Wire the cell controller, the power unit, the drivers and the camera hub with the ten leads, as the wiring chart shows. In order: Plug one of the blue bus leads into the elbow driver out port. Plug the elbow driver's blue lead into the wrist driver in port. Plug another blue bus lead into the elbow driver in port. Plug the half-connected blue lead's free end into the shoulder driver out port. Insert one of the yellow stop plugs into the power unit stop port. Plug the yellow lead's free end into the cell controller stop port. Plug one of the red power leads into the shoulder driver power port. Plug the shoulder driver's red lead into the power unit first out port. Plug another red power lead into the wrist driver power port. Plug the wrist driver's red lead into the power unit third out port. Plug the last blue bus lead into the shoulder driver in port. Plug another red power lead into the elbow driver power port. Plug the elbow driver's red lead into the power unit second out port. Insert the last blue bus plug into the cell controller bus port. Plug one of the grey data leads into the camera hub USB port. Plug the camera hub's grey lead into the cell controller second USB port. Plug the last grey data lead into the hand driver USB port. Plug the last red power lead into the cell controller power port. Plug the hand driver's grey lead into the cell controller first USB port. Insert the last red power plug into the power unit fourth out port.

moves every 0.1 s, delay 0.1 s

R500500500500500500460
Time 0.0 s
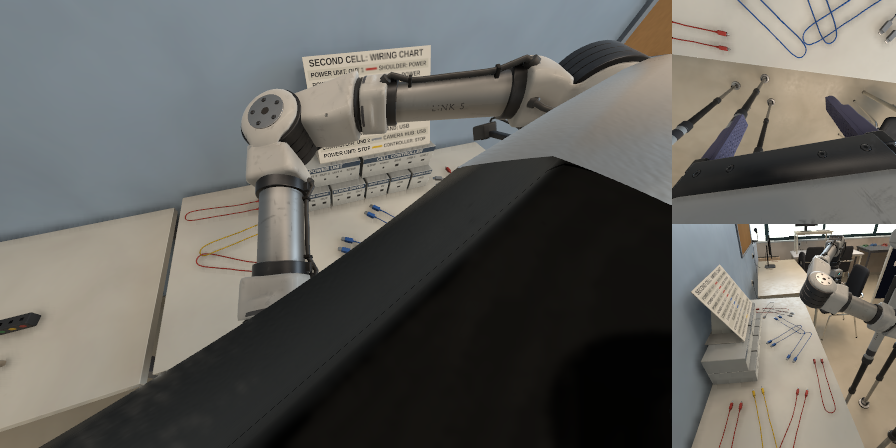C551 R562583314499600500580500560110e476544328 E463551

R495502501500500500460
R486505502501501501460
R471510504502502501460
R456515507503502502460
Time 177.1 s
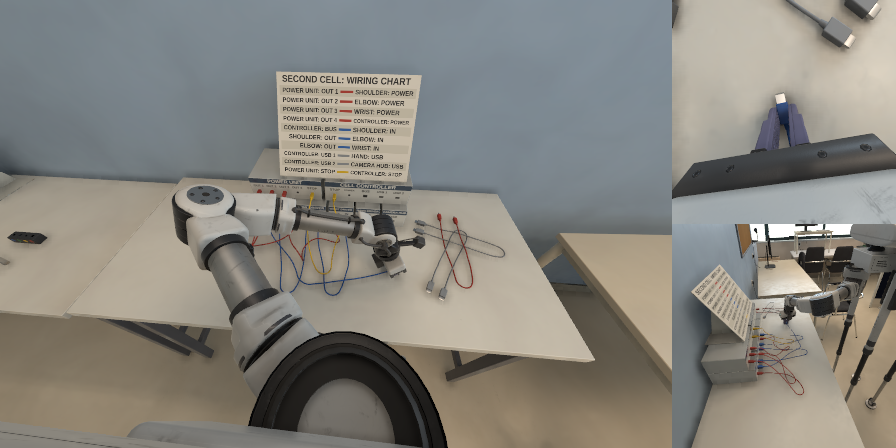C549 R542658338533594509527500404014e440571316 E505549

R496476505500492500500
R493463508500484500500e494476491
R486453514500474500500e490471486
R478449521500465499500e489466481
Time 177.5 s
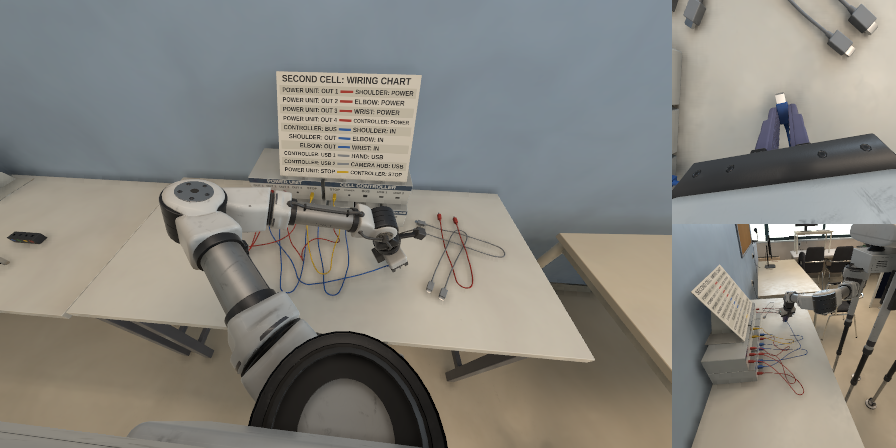C549 R540649340532594513538500407014e438566313 E505549

R468452528500460499500
R461459534500459499500
R463470543500458500500e497479489
R471480550501460500500e510483503
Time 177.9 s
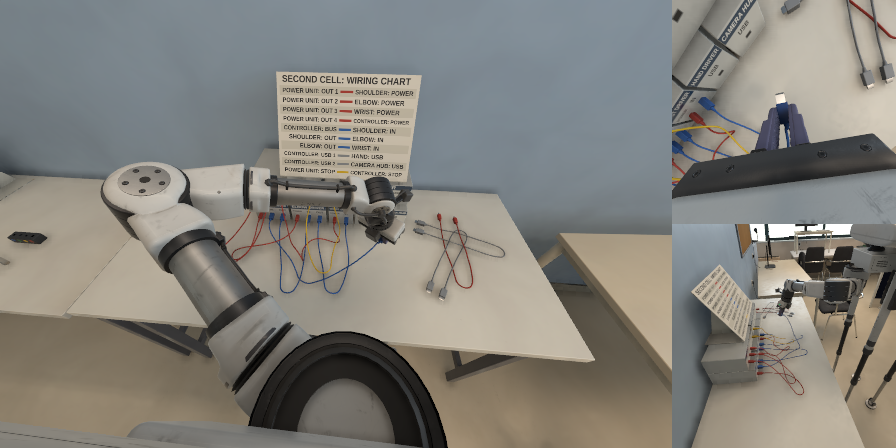C549 R525628353519594529584499446014e433552304 E505549

R484492553501466500500e521491517
R494501552501474500500e524501524
R500508545501484500500e523507524
R503511535501493500500
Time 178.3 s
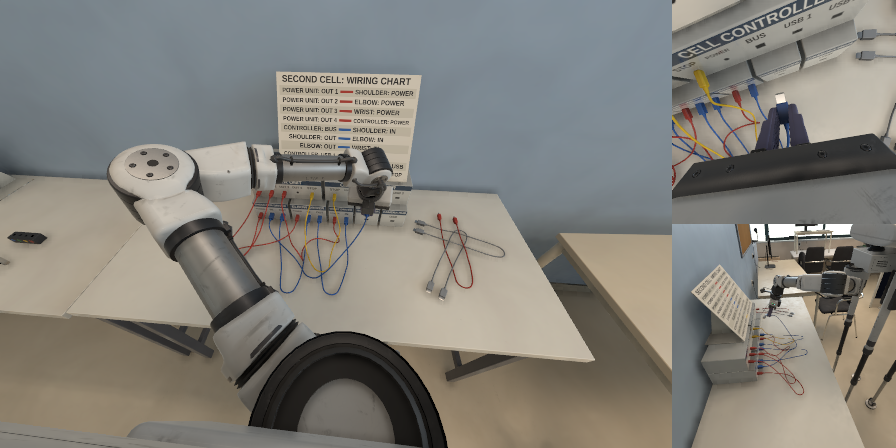C549 R519625372506593535599500485014e439550310 E505549

R503509523500498500500
R502506514
R501503507
hold
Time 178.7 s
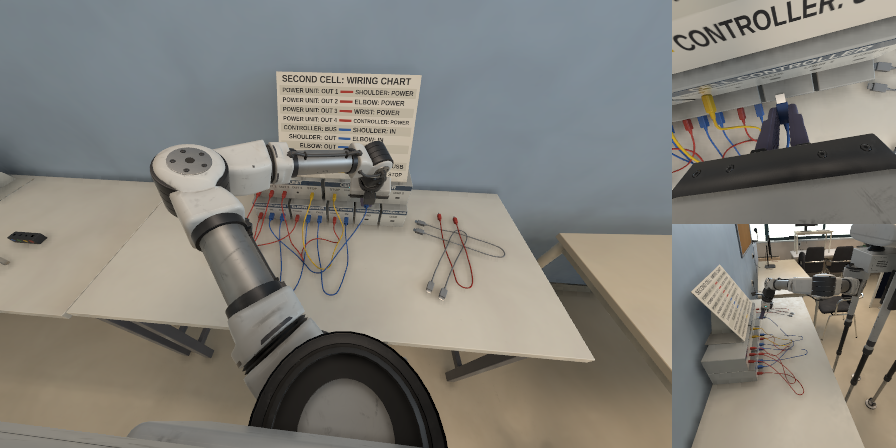C549 R520629383503593535600500492014e444554316 E505549

hold
R500500500
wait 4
R500500501
R500502502
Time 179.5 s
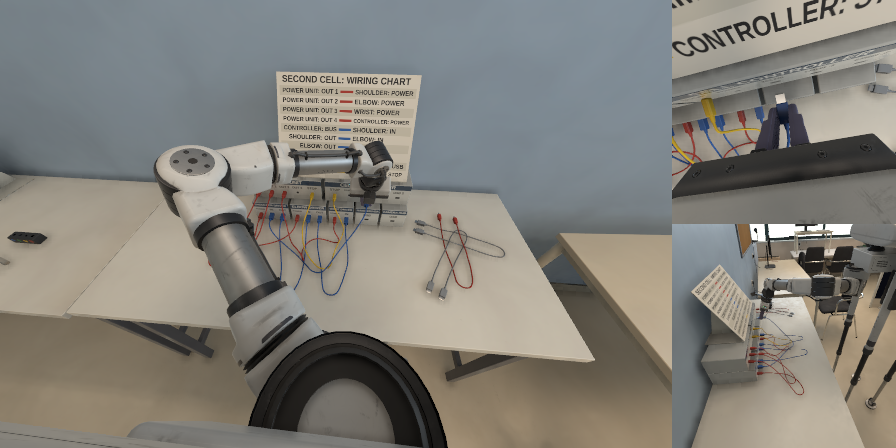C549 R520629383503593536600500492014e444554316 E505549

R499503504500499501500
R499503505
R499503505
R499503504
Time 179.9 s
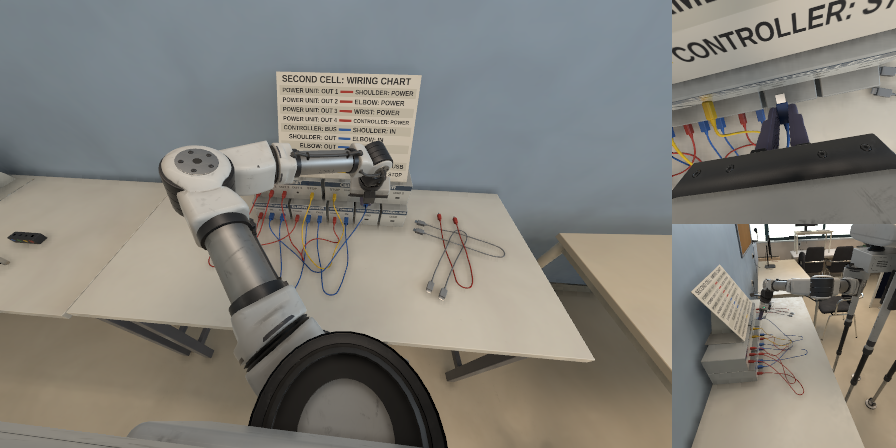C549 R520630385502593536600501493014e445555317 E505549

R500503504
R500502505
R501501506
R500499506
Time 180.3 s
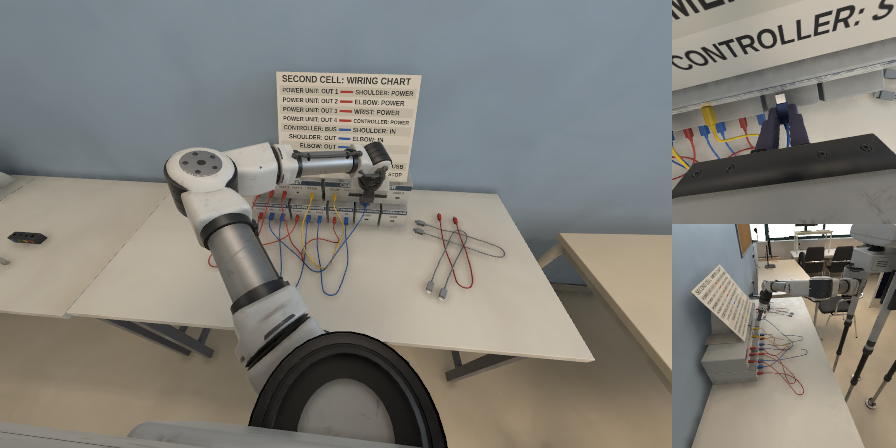C549 R520631387502593536600501493014e446556318 E505549

R501499506
R500500506
R500500507e504498502
R501500508
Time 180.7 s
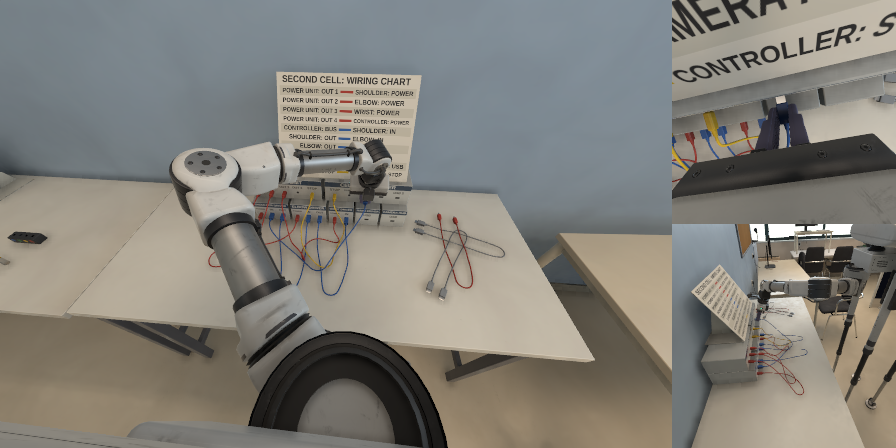C549 R520631389502594535600501493014e447557318 E505549

R501500508
R501500510
R501500511
R501500510
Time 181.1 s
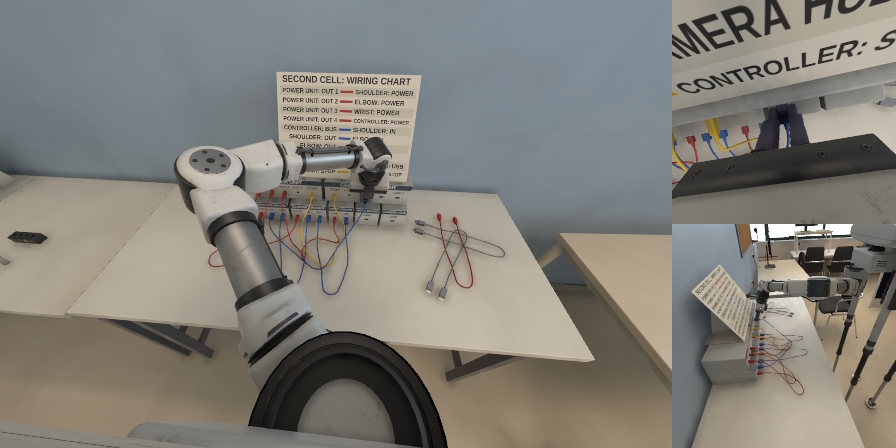C549 R520631391502594534600501493014e448556319 E505549

hold
hold
R500500504
R500500500
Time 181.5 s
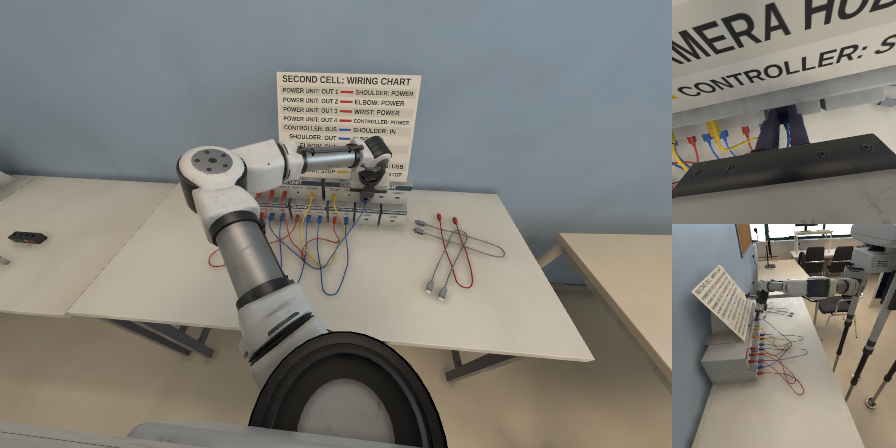C549 R520631391502594534600501493014e449557320 E505549

R500500499
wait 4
R500500499
hold
hold
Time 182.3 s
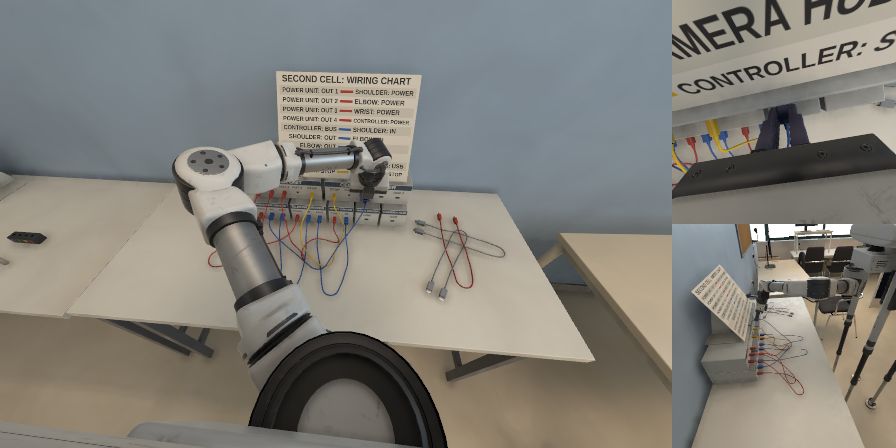C549 R520631391502593536600501493014e448556319 E505549

R500500498500499500511
hold
hold
hold
R500498499
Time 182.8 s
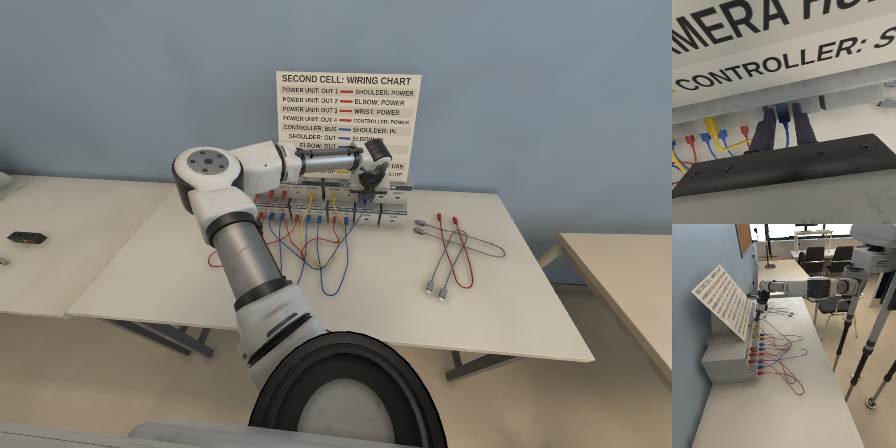C549 R520631390502593536600501493025e447556319 E505549

R499495495
R499491488500499500500
R498487479500496500500e494485491
R501487472500489500505
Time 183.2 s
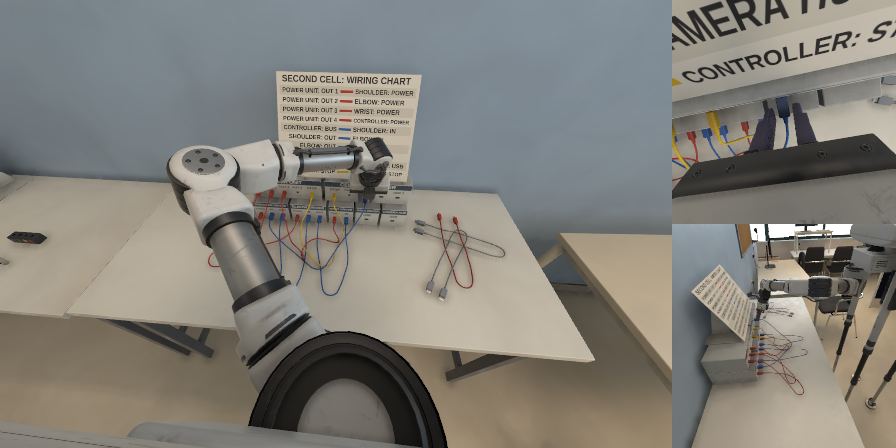C549 R520629388502593536600501494025e446555317 E505549

R509491468499481500500e504494501
R523500473499473500500e520507516
R540510483499467500500e544510531
R555517492499464500500e564511538
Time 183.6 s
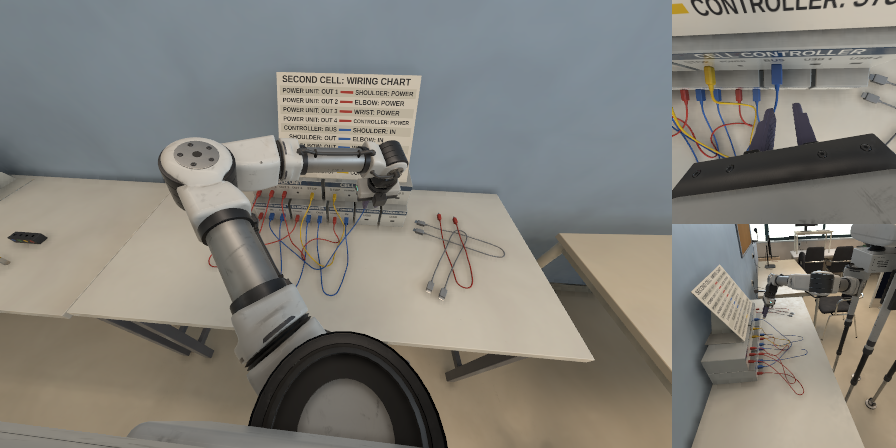C549 R524625376493593535598500519027e449552318 E505549

R564520499499463500500e578516538
R567522502500463499500e582521531
R567523504500463499500e583524522
R561525503500467499500e576526513
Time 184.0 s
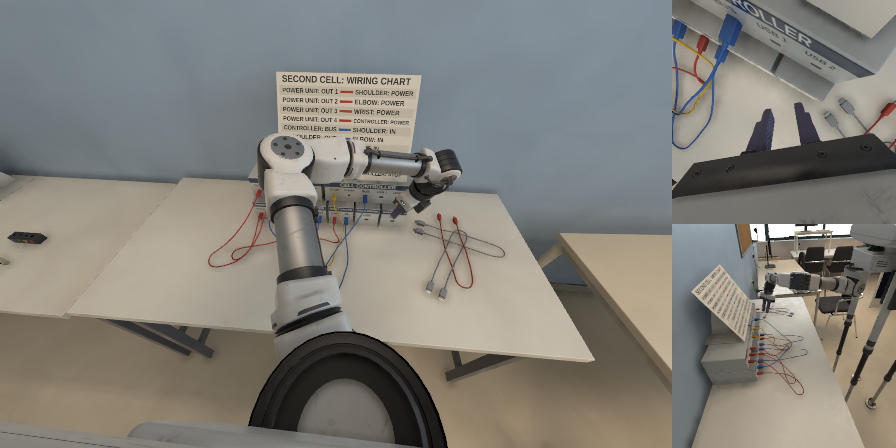C549 R548633375477594526576501565030e478559333 E505549

R550525503500474500500
R533523502501482500500
R517519501501490499500
R506514501
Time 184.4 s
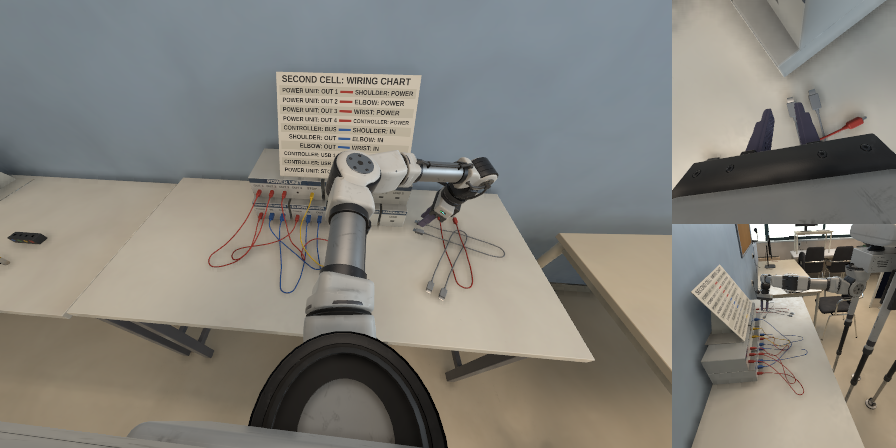C549 R570644376468594515543501590030e507571336 E505549

R502508501
R501504501500500500500
hold
hold
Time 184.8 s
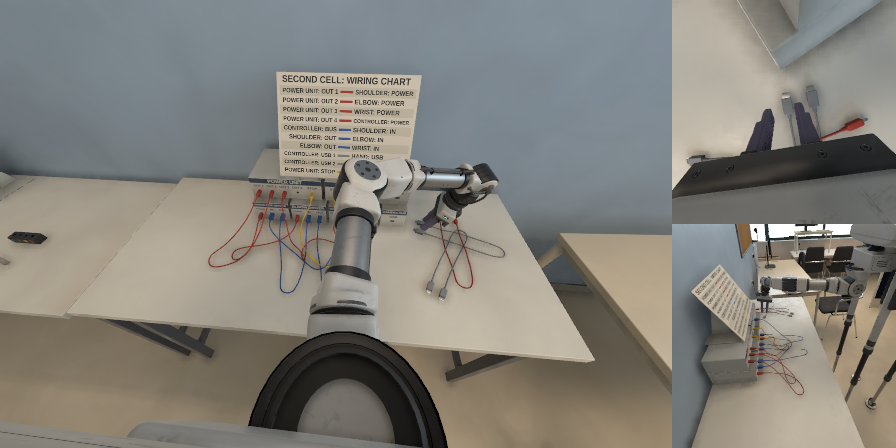C549 R571647377469594514542500591030e508572337 E505549

hold
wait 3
R500500501
hold
hold
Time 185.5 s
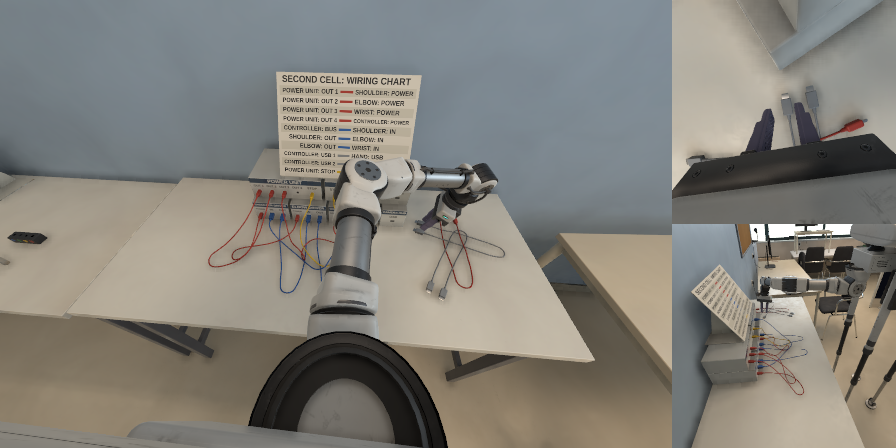C549 R571647377469594514542500591030e508572337 E505549

hold
R499505501500501500500
R499511502500502500500
R498517503500503500500
R499519503500503500500
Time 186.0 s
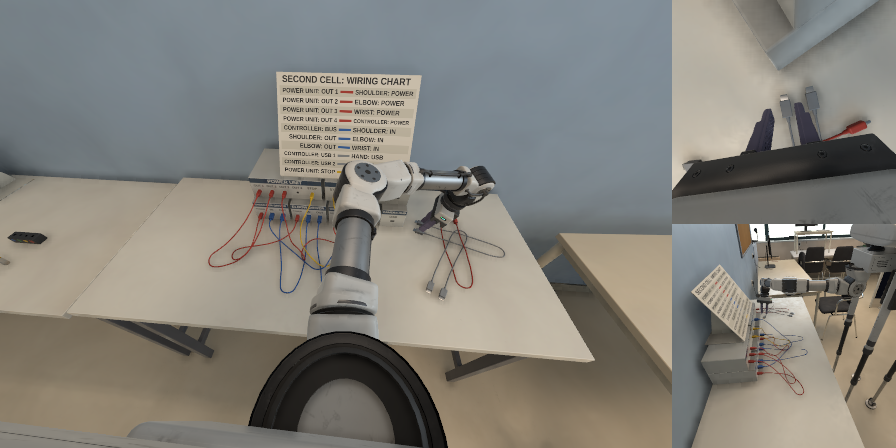C549 R571650378469594515544500590030e508574337 E505549

R499519502e502508500
R500515500e503506500
R500509499e501504500
R500505500e500503500
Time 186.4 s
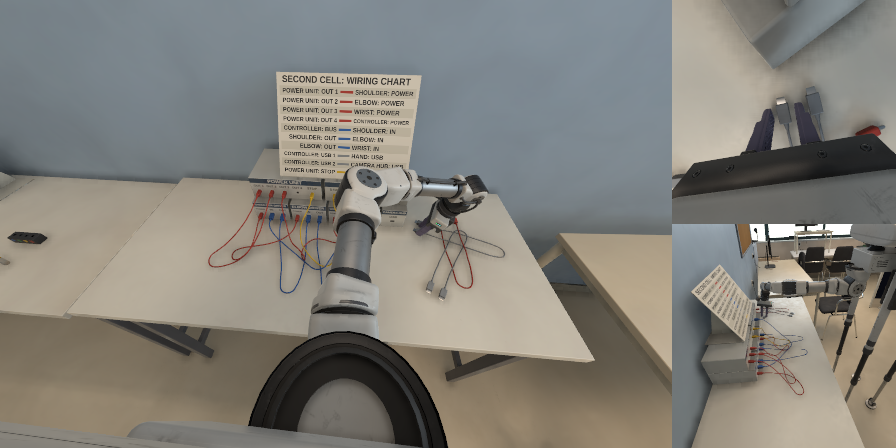C549 R570657378469594515545500589030e509577337 E505549

Re500500500
R500501500
hold
R500500500500500500470
hold
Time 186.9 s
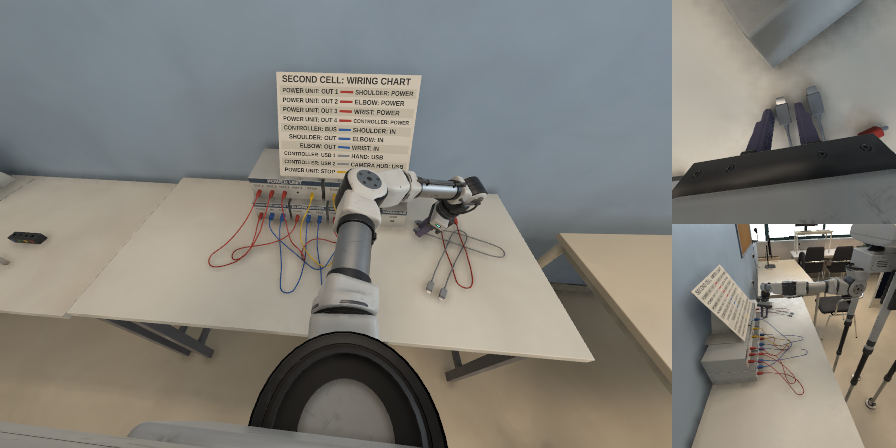C549 R570658378469594515545500589030e509578337 E505549

hold
hold
hold
hold
hold
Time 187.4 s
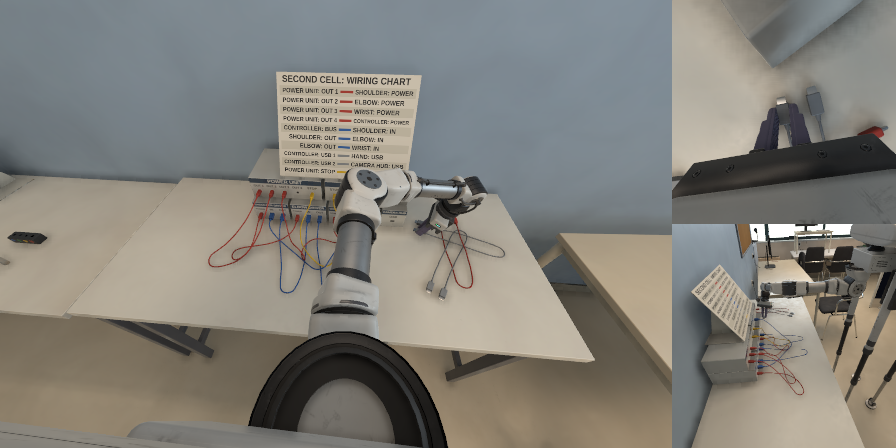C549 R570658378469594515545500589016e509578337 E505549

hold
R500496500
R501491499500502500500
R501483498500508500500
R500478496500515500500
R493477494500524500500e477479501
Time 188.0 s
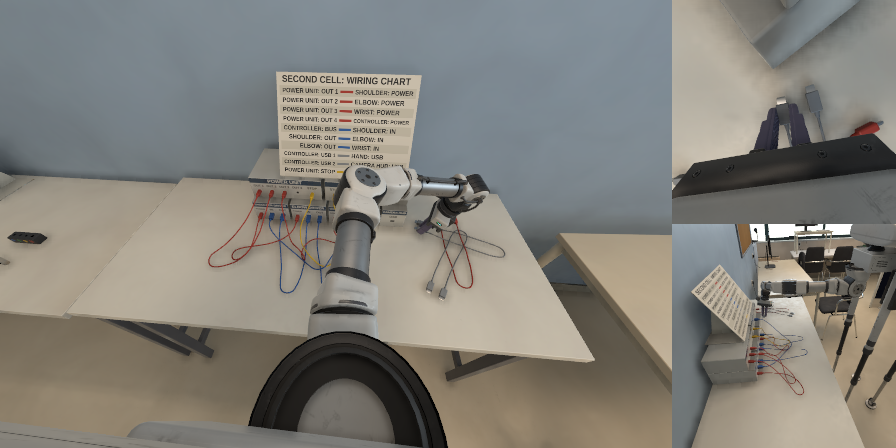C549 R571654378470594517550500587016e507576337 E505549

R484482491500532500500e464478500
R473489488500537500500e449477497
R466496485500539501500e443483494
R462499483501540501500e438485489
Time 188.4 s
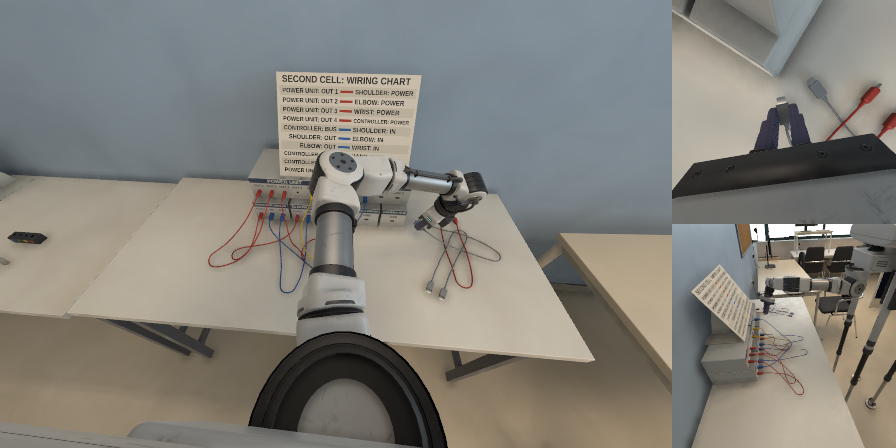C549 R565647374480594528581500559016e493567336 E505549

R463501484500539500500e439488485
R468503492500534500500e448491484
R475504501500526500500
R484507511500516501500
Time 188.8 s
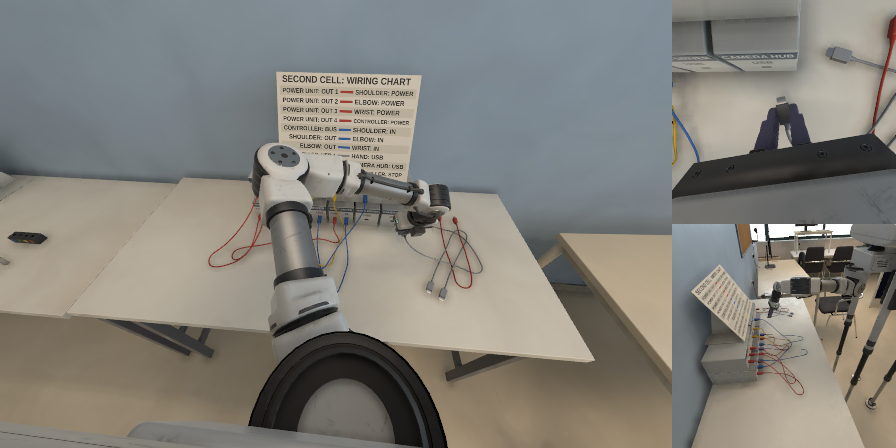C549 R550647368498593536600500508016e469562331 E505549

R491507517500508500500
R497506516500503500500
R499504511
R500502506
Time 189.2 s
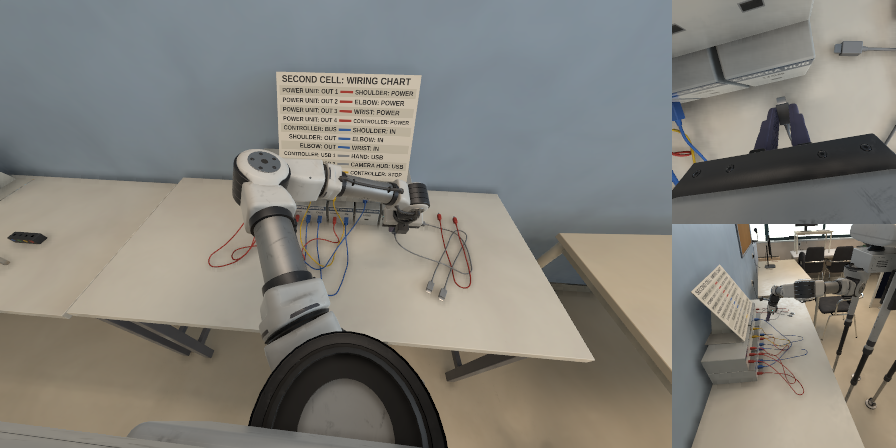C549 R545650373503593536600500492016e463563329 E505549

R500501503
hold
hold
hold
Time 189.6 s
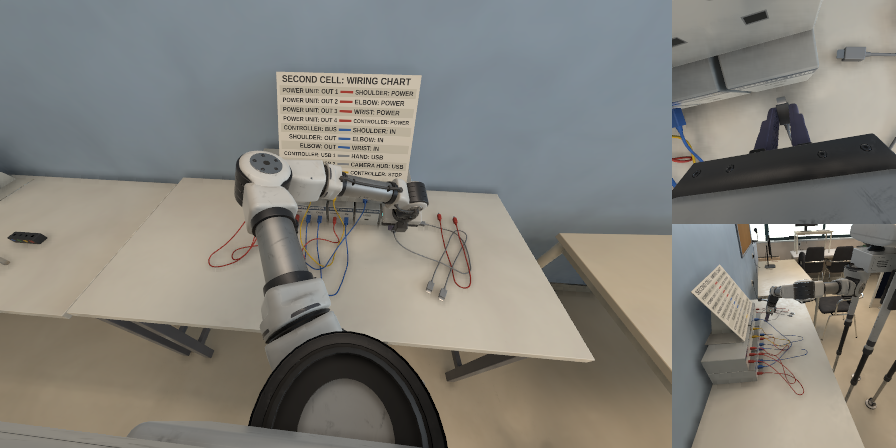C549 R545650375503593536600500492016e463564329 E505549

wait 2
R500500501
R501501503
R501502504501501500500
R501502505
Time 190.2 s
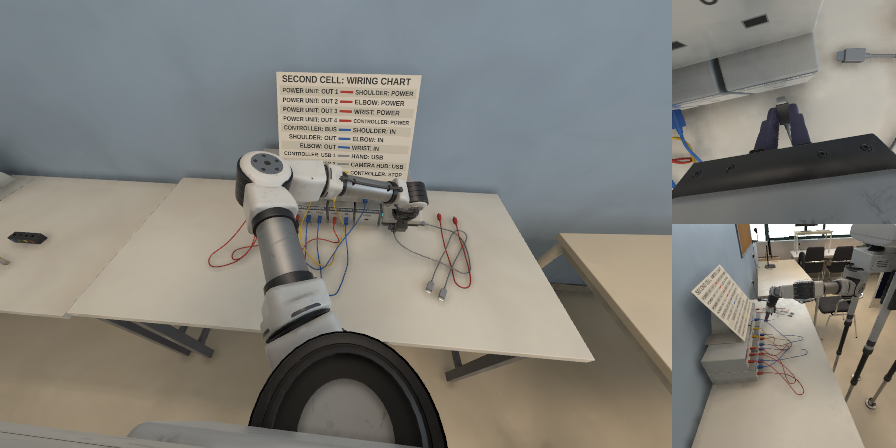C549 R546650376503593536600500492016e464565329 E505549

R500502505
R500502504501500500500e504497501
R500502504e504497501
R500500505e503500501
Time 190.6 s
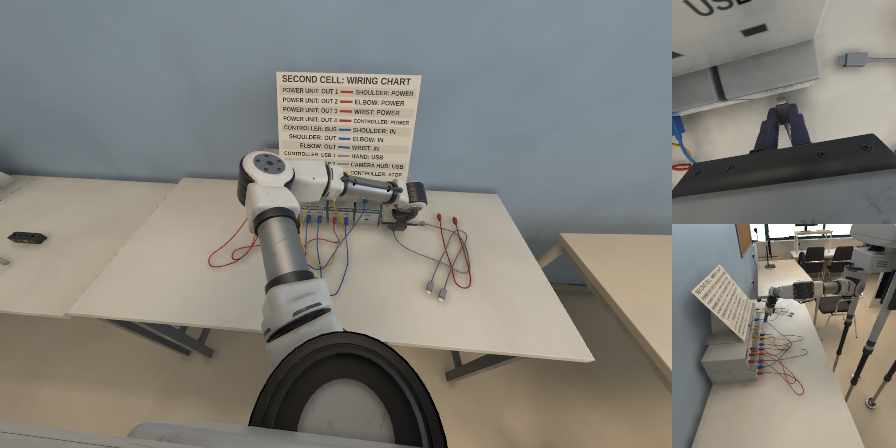C549 R546651378503593537600500491016e464565330 E505549

R500500506
R501500506
R501500506
R501500507
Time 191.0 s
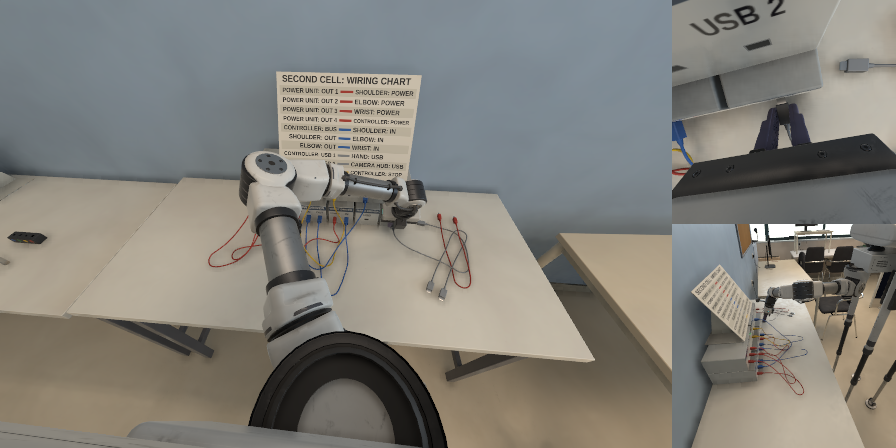C549 R546651380503593537600500491016e465565330 E505549

R501500508
R501500510
R501500511
R501500512
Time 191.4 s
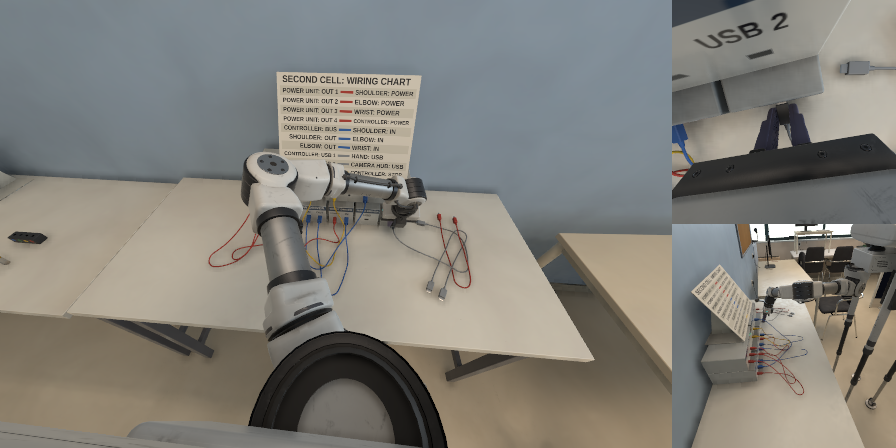C549 R546651381503593536600500491016e466565331 E505549

R501500510
hold
hold
R500501501501500500500
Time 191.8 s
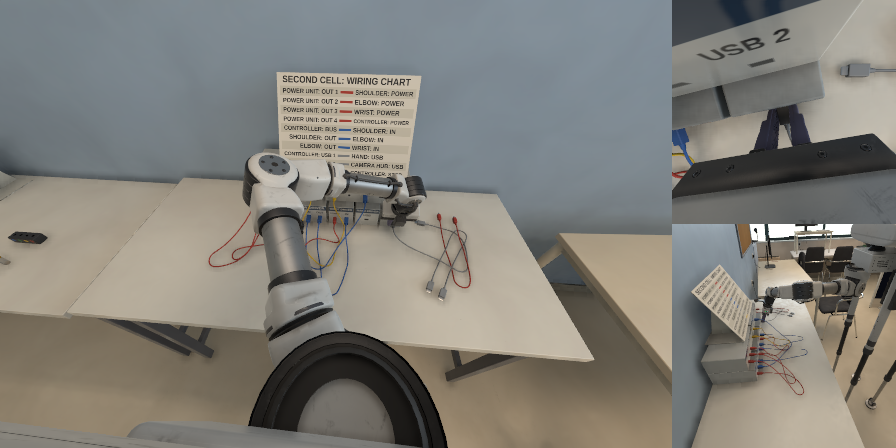C549 R546651382503594535600500491016e466566331 E505549

hold
hold
hold
hold
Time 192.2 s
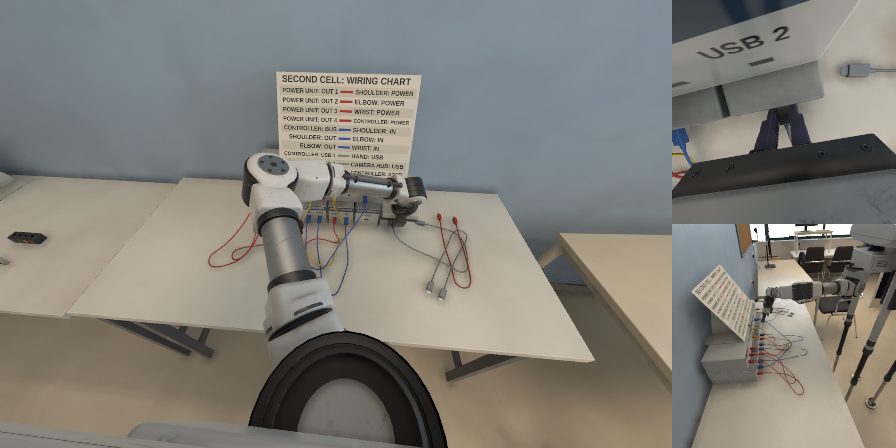C549 R546651382503593536600501491016e466566331 E505549

hold
R500500501502500499500
R500500500
hold
hold
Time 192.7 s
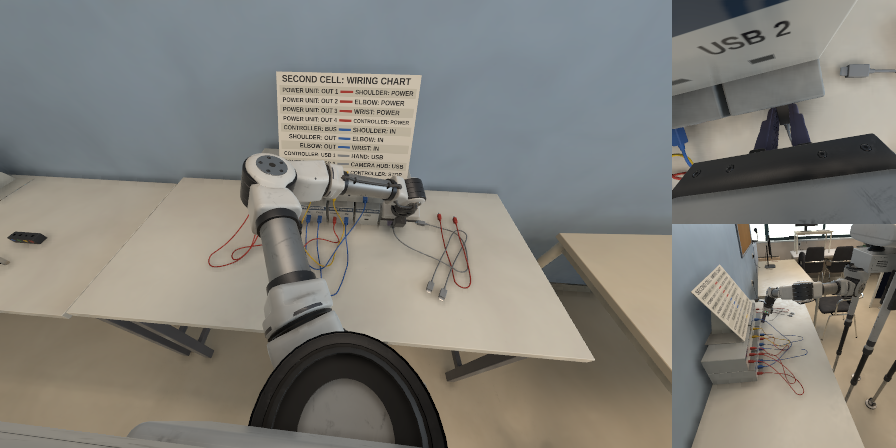C549 R546651381503593537600500491016e465566330 E505549

R500500499500500500511
hold
hold
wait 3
R500498499
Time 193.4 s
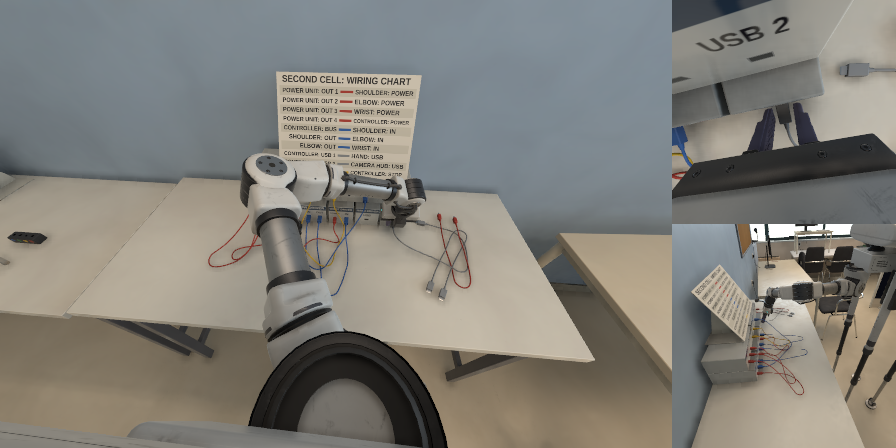C549 R546651381503593537600500491027e465566330 E505549

R500495495
R499491489500498500500
R498485482500495500500
R499481476500488500503e500483497
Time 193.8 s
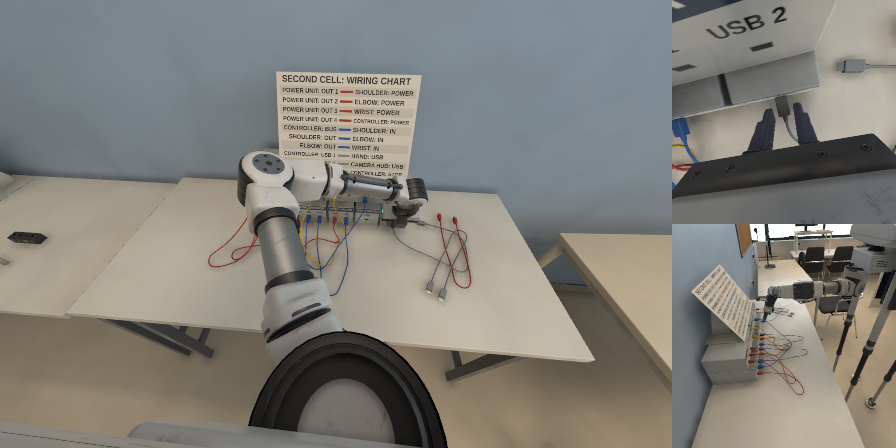C549 R546649378503593537600500493027e464565330 E505549

R500479472500479500500e510482500
R507481478499470500500e523489506
R516487492499463500500e537497512
R527493509499459500500e553506516
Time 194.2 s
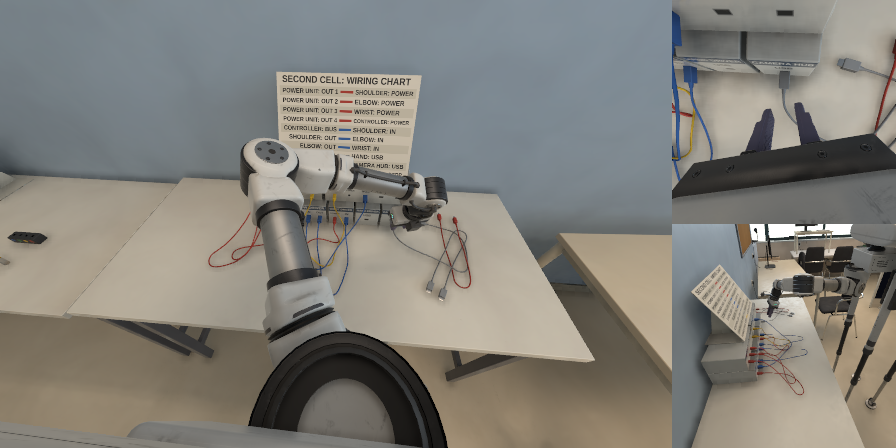C549 R547641369491593536597500526030e467559330 E505549

R536499523499458500500e564514516
R541501531499459500500e571520513
R542503533500461500500e573521507
R538506530501464499500e568522501
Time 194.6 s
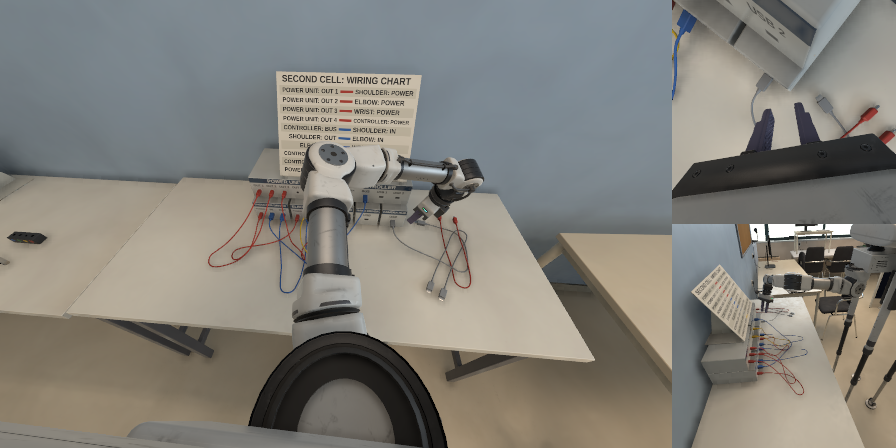C549 R562640379472593523565501576030e492564336 E505549

R531510525501471499500e560523497
R522513518501480500500e545520494
R512514510501489500500
R505512505501495500500
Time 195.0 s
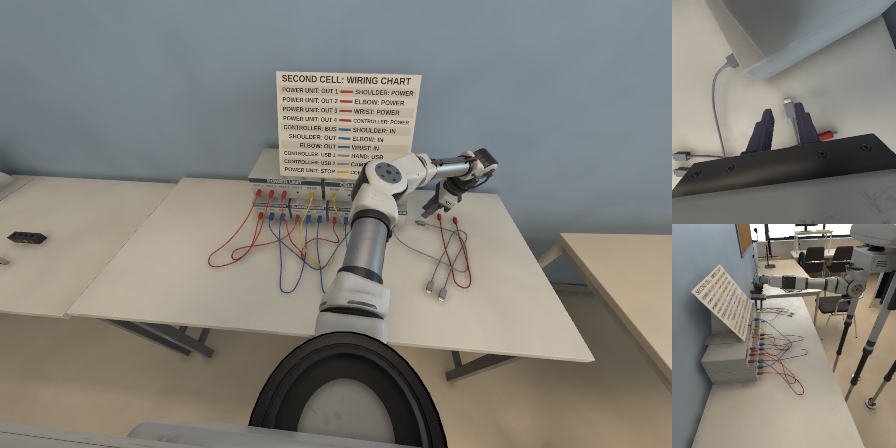C549 R574644388466593511532500595030e517572335 E505549

R501508503
hold
R499502501
hold
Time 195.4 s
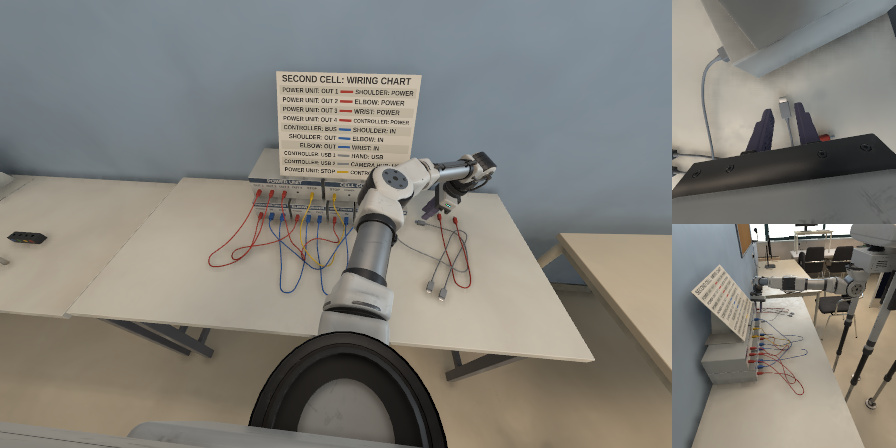C549 R574647389465593511530500595030e520575334 E505549

hold
hold
R501506499
R501512499500501499500
R501518498
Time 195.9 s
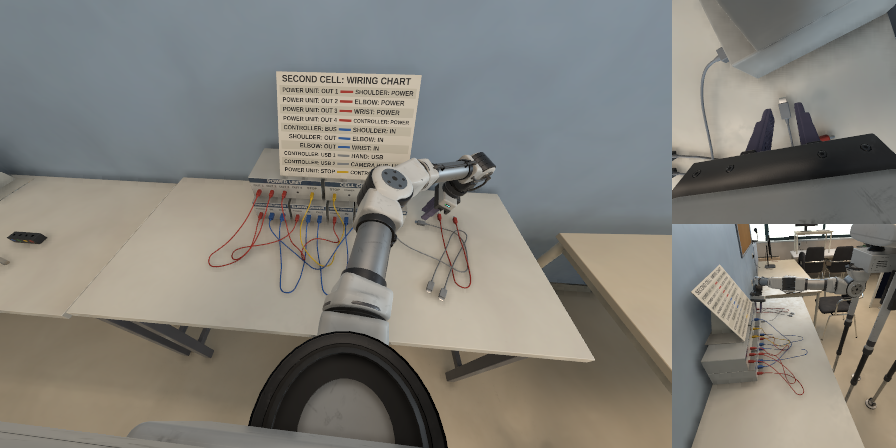C549 R574648389466593511530500595030e520576334 E505549

R500519499
R501519499
R500515500
R500509500
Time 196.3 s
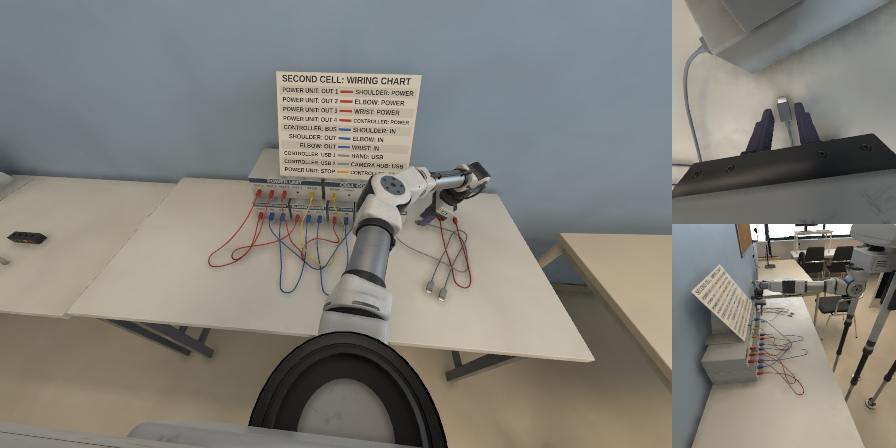C549 R574655388466594511531500595030e520580334 E505549

R500505500
hold
hold
R500500500500500500470
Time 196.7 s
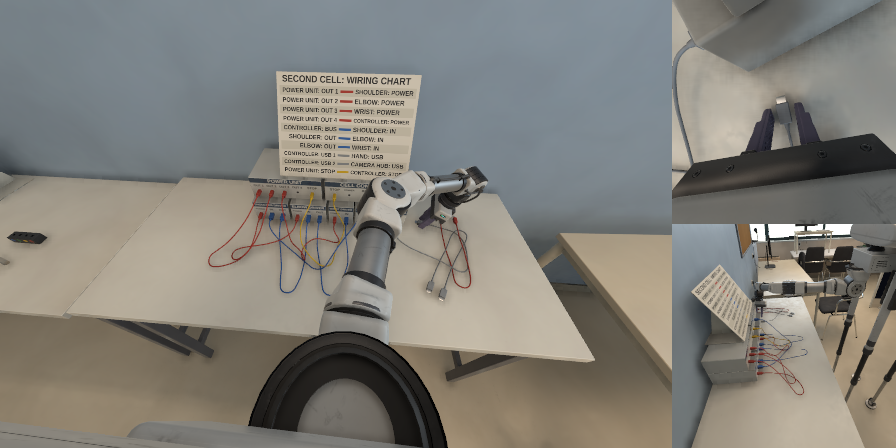C549 R574658388466594511531500595030e521582334 E505549

hold
hold
hold
hold
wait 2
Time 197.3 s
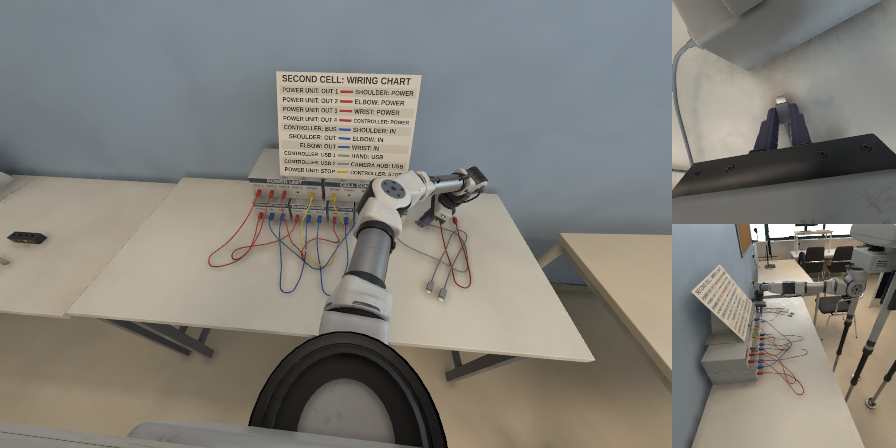C549 R574658388466594511531500595016e521582334 E505549

hold
R500496499
R499492496500502500500e495492502
R496487488500508500500e481484505
R491484480499515500500e470478506
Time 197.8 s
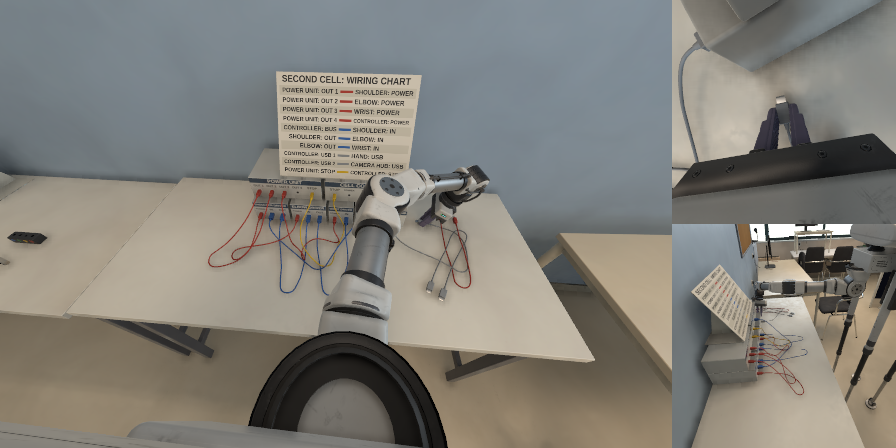C549 R574656387467593512533499594016e520581334 E505549

R486481472499524500500
R482479468499531500500
R478474469500536500500
R476468474500538501500e447466495
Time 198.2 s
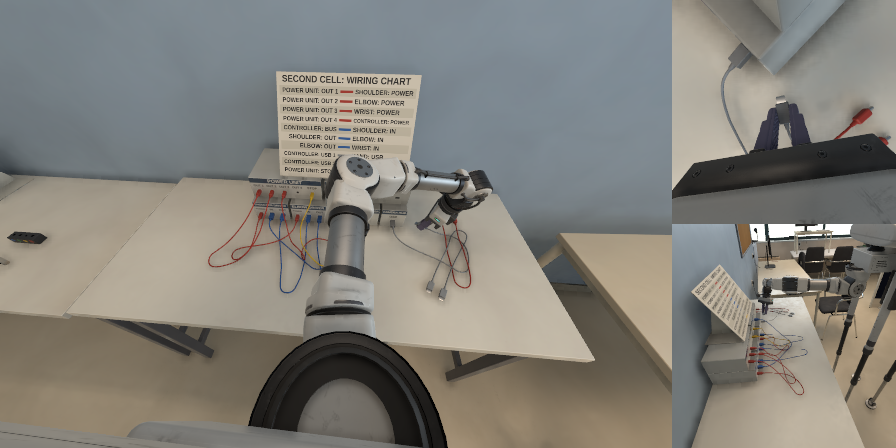C549 R567646374475593526570499571016e498568337 E505549

R473464483500540501500e446464490
R471463491500540501500e445469486
R469465501500538501500e442476482
R469470509500535500500e446483480
